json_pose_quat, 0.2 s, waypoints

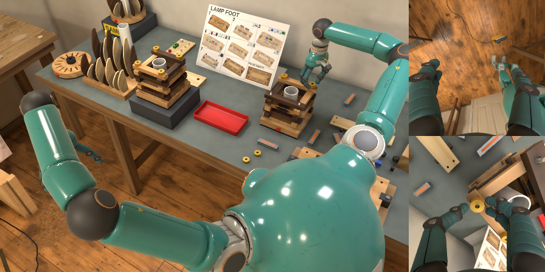R 450 -485 188, -1 0 -100, 18 98 0, 30, tips 0 -24 145, 12 23 147, -12 23 147. L 401 458 358, 0 -1 -100, 0 -100 1, 126, tips 0 75 145, 12 -74 147, -12 -74 147. Base. Camera -316 449 1112, 60 -34 -73, -53 -84 -5
{"right": {"position": [0.450, -0.485, 0.188], "rotation": [0.003, -0.091, -0.996, 0.002], "gripper": 0.030, "thumb": [0.000, -0.024, 0.145], "index": [0.012, 0.023, 0.147], "middle": [-0.012, 0.023, 0.147]}, "left": {"position": [0.401, 0.458, 0.358], "rotation": [0.003, 1.000, 0.001, 0.002], "gripper": 0.126, "thumb": [0.000, 0.075, 0.145], "index": [0.012, -0.074, 0.147], "middle": [-0.012, -0.074, 0.147]}, "base": [0.000, 0.000, 0.000]}

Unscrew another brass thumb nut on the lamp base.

{"right": {"position": [0.449, -0.486, 0.188], "rotation": [0.003, -0.528, -0.849, 0.000], "gripper": 0.029, "thumb": [0.000, -0.023, 0.145], "middle": [-0.012, 0.023, 0.146]}, "left": {"position": [0.401, 0.457, 0.358], "rotation": [0.000, 1.000, 0.000, 0.001]}}
